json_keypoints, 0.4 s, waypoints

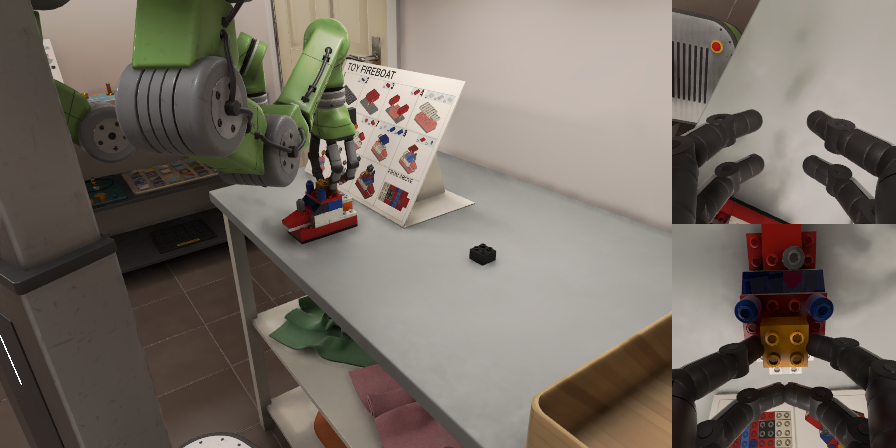R 422 -75 99, 1 1 -100, 37 93 1, 25, tips 18 -19 146, 18 22 146, -18 5 141, -18 -5 141. L 409 116 76, 0 0 -100, 99 17 0, 30, tips 19 23 146, 18 -23 146, -18 -22 146, -18 23 146. Base. Camera -314 -684 469, 69 58 -44, 61 -79 -7
{"right": {"points": [420.7, -76.6, 219.2, 413.5, -96.2, 98.9, 430.0, -54.5, 99.4], "thumb": [18.1, -19.3, 146.4], "index": [18.4, 21.5, 146.4], "middle": [-18.4, 5.3, 141.0], "ring": [-18.4, -5.0, 141.1]}, "left": {"points": [409.1, 116.2, 196.0, 434.1, 120.6, 76.0, 384.4, 111.9, 75.9], "thumb": [18.8, 23.2, 146.4], "index": [18.4, -23.2, 146.2], "middle": [-18.4, -22.4, 146.2], "ring": [-18.4, 22.7, 146.3]}, "base": [0.0, 0.0, 0.000]}

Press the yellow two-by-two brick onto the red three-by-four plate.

{"right": {"points": [418.2, -77.2, 205.1, 413.6, -90.0, 84.9, 424.5, -62.4, 85.2], "thumb": [18.2, 6.8, 134.7], "index": [18.4, -14.8, 128.7], "middle": [-18.4, -13.0, 130.4], "ring": [-18.4, 12.8, 130.5]}, "left": {"points": [409.1, 116.1, 196.0, 434.1, 120.5, 76.0, 384.4, 111.8, 76.0], "thumb": [18.1, 22.8, 146.4], "index": [18.4, -23.5, 146.3], "middle": [-18.4, -22.0, 146.2], "ring": [-18.4, 22.0, 146.1]}, "base": [0.0, 0.2, 0.000]}
